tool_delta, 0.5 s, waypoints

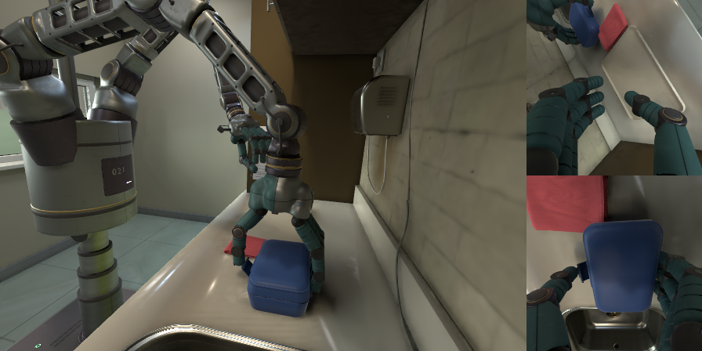R 46 348 537, -2 100 1, 97 2 -25, 168, tips 0 -97 233, 37 96 235, 0 99 235, -37 101 235. L -17 170 990, 42 74 -53, -45 68 59, 45, tips 0 38 232, 37 -35 234, 0 -35 234, -37 -35 234. Camera 409, 1 22 97, 100 -4 0

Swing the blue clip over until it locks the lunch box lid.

R500503495506500500491t500506500i500493501m500497500r500496501 L500500500500500500501t500501499i500500500m500500500r500501500
